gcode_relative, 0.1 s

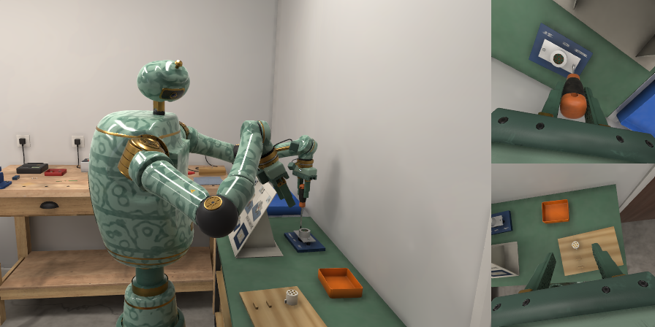R 439 -198 353, 47 12 -88, 25 -97 0, 62. L 579 344 208, 1 1 -100, -46 89 0, 33. Base. Camera 305 -1270 686, 1 98 -21, 100 -1 4

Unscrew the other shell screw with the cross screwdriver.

T2 G91 G1 X0.5 Y0.2 Z-2.7 A-0.1 B0.1 C-2.6 S0.0
